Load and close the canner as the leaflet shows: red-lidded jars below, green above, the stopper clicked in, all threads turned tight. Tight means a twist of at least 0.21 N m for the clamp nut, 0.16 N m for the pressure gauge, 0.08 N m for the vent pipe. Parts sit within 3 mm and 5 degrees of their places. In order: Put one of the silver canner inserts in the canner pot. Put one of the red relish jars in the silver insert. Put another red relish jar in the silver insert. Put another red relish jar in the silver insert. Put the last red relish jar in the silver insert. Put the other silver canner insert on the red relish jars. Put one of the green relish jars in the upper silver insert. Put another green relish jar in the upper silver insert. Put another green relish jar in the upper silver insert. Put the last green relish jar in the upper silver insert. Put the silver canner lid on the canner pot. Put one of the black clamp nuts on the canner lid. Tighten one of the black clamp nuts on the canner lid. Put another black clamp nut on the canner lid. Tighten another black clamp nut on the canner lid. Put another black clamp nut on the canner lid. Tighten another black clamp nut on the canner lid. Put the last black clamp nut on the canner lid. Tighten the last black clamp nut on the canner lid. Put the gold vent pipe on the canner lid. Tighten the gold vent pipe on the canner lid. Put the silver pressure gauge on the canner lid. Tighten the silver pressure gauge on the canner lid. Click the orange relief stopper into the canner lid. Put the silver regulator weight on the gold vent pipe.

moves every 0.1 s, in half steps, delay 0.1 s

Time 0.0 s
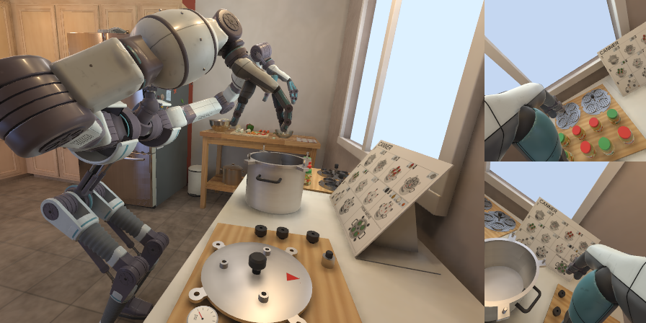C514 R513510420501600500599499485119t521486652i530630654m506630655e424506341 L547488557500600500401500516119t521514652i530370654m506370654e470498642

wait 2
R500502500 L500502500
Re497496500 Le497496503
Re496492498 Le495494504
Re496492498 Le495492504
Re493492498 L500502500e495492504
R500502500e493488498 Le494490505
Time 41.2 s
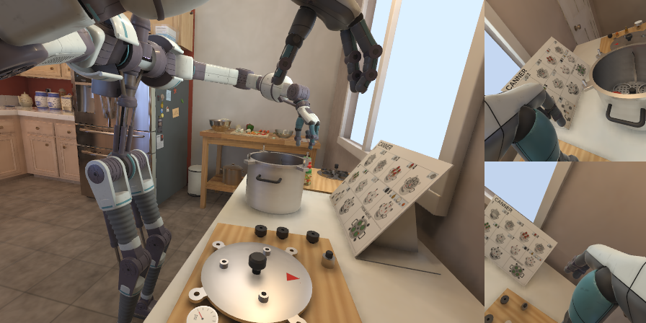C514 R534485362500600500600500491119t521486652i534629654m509630655e410483339 L575538513496600497452501588036t521481653i522403655m509446593e497464626

L548540585495498509500e486532514
L545542582495498509500e491532508
L540544576496496508500
L537536566498496507500
L526538546498498504500
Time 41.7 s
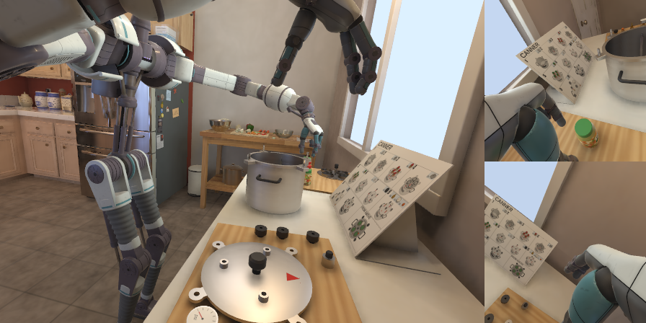C514 R534485362500600500600500491119t521486652i534629654m509630655e410483339 L587549535487599492450501587036t521481653i522403655m509446593e495473628

L513542525500500503500
L505534509
L501522502
L500514500
hold
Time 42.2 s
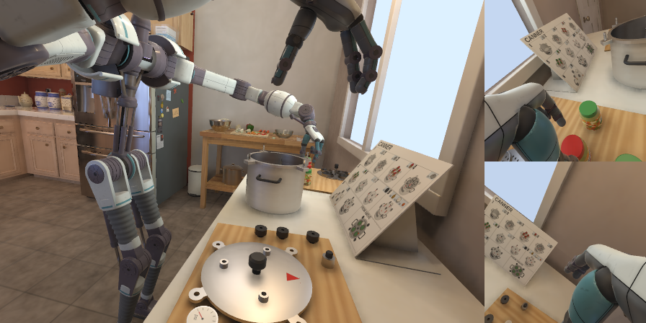C514 R534485362500600500600500491119t521486652i534629654m509630655e410483339 L590558540485598491450500587036t521481653i522403655m509446593e495477627

hold
hold
L500512500
L500524500e503506495
L500530500e504508492
L502528499e502510493
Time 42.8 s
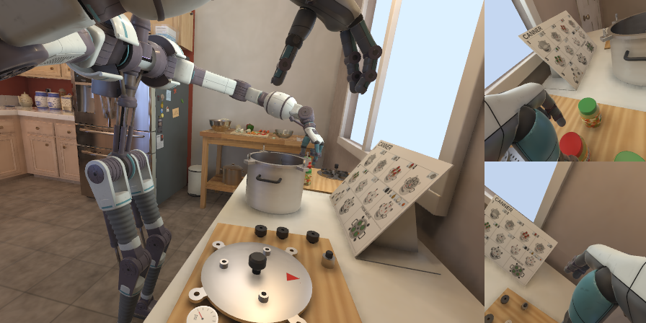C514 R534485362500600500600500491119t521486652i534629654m509630655e410483339 L590562540485599492450500587036t521481653i522403655m509446593e496479626

L500524500
L498520501
hold
L500500500
hold
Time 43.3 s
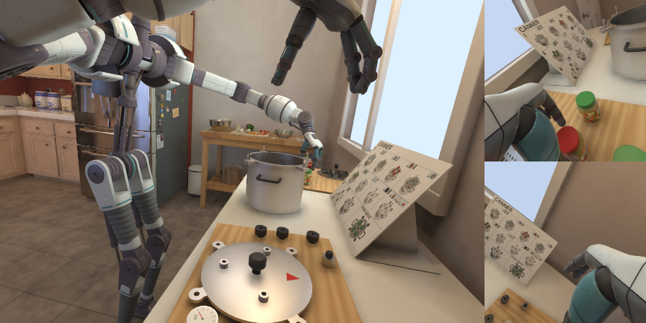C514 R534485362500600500600500491119t521486652i534629654m509630655e410482339 L590566540485599492450500587036t521481653i522403655m509446593e496480625

hold
Lt500498500i500502500
Lt500495500i500505500
Li500505500
Lt500496500i500506500
Lt500496500i501506500
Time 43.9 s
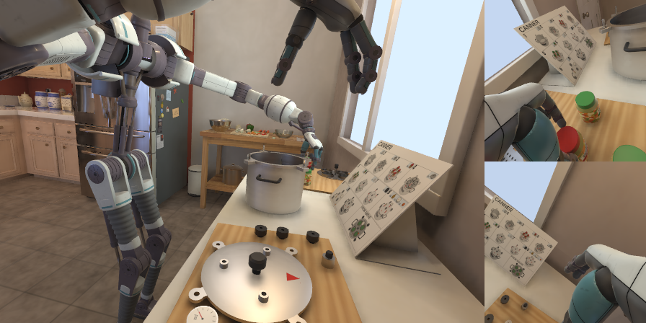C514 R534485362500600500600500491119t521486652i534629654m509630655e410483339 L590566540485599492450500587030t521477653i522408655m509446593e496480625

Li501506500
Lt500501500i501506500
Lt500497499i500505499
Lt501489498i501511497m500500497
Lt501482497i502516496m500501496
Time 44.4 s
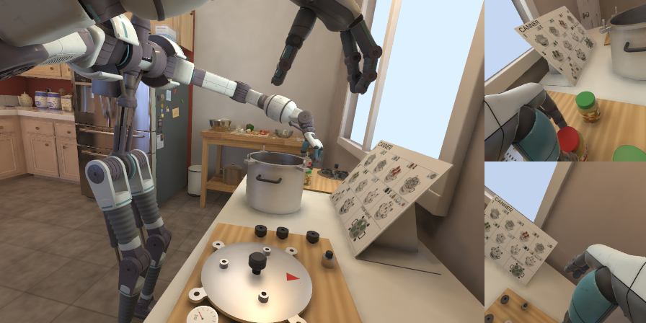C514 R534485362500600500600500491119t521486652i534629654m509630655e410483339 L590566540485599492450500587027t521476653i522413655m509446593e496480625

L500496500t501481497i502516496
L500482500i502517496m500500496
L500464500m500500496
L498444494m500500496
L490428488t502482496m500500496e496464514
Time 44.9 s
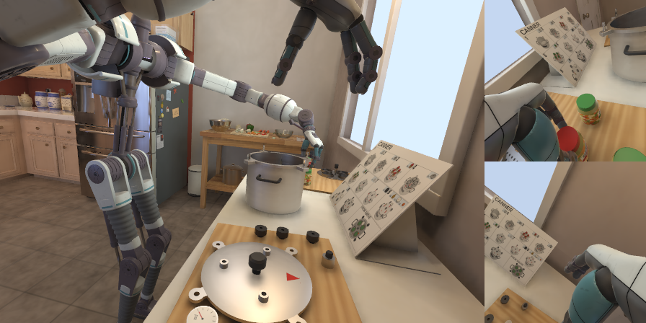C514 R534485362500600500600500491119t521486652i534629654m509630655e410483339 L590561540485599492450500587024t521475653i522414654m509446586e495478627

L476418471e496456514
L466416453m500500496e497456513
L454426439498502501500e499462508
L448436432m500499497e501468504
L444440424500502500500e503468497
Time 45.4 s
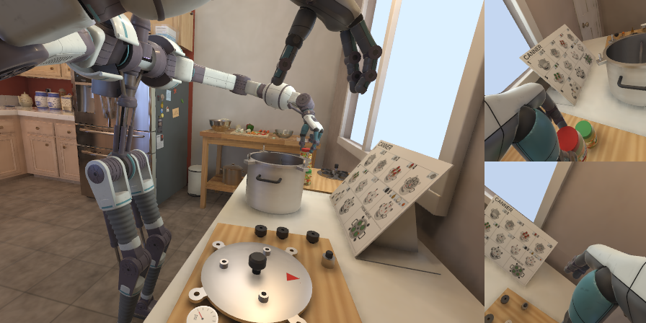C514 R534485362500600500600500491119t521486652i534629654m509630655e410483339 L581541528485599491451500587024t521474653i522413655m509446581e494467630

L440448422500504500500e506470492
L439454421m500499499e511472488
L442454421500502503500e514474486
L442452421e516474482
L442450421498502501500e515472477
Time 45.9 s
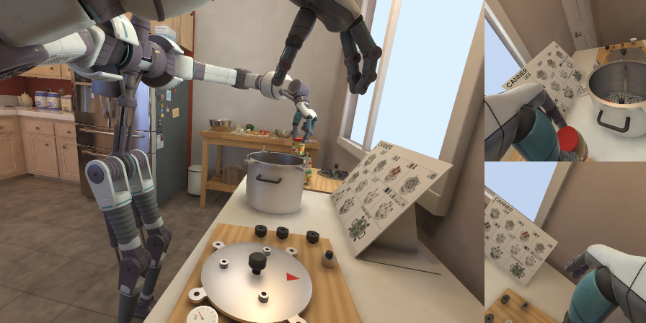C514 R534485362500600500600500491119t521486652i534629654m509630655e410483339 L565528507485599492452500588025t521474653i522413655m509444579e497459627

L439456418e518472472
L436462418500502500500e521474466
L435478416500504500500e525480461
L436480415e526480457
L435488413498502501500e529482450
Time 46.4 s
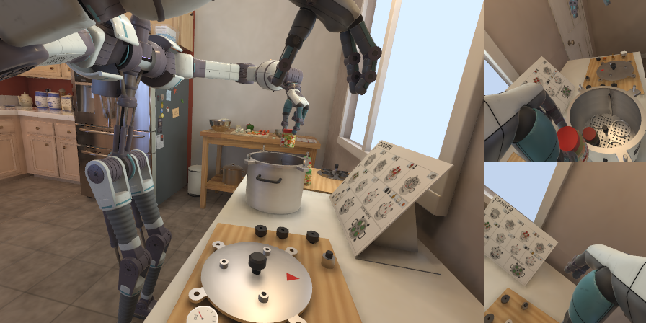C514 R534485362500600500600500491119t521486652i534629654m509630655e410483339 L548518485485599492454500589025t521474653i522413655m509444579e503452617

L435492413498502501500e529484444
L435488413500504500500e528484440
L435490416e528484437
L439496421e527488438
L448502432e522494445
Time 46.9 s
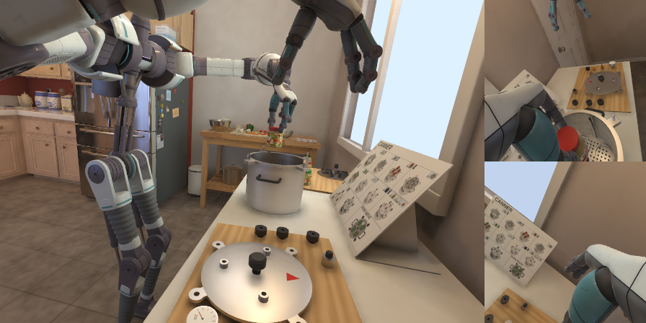C514 R534485362500600500600500491119t521486652i534629654m509630655e410483339 L530516461484598493456500590025t521474653i522413655m509444579e511448600

L464516454497502500500e515504462
L481532477
L494534492
L500522500
L501512502500500500500
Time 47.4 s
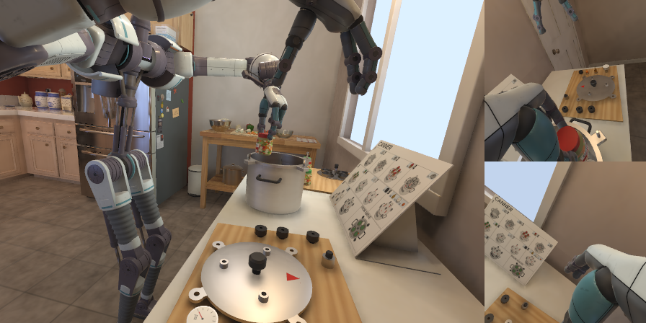C514 R534485362500600500600500491119t521486652i534629654m509630655e410483339 L523522452484598492457500590025t521474653i522413655m509444579e514451594

hold
hold
hold
L500512500
L500530497502500499500
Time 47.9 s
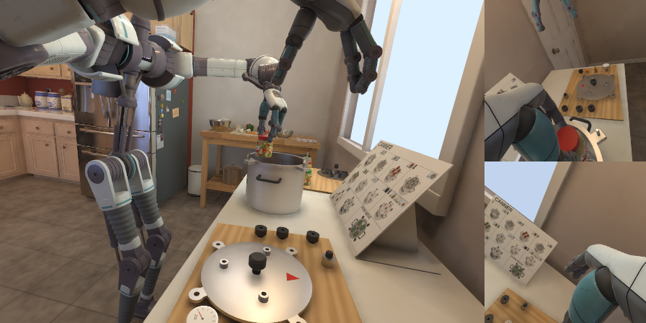C514 R534485362500600500600500491119t521486652i534629654m509630655e410483339 L523523452484598492457500590025t521474653i522413655m509444579e514452594

L500548497
L500560500e504528492
L498578501e504536492
L500586500e502546490
L500588503e502552490
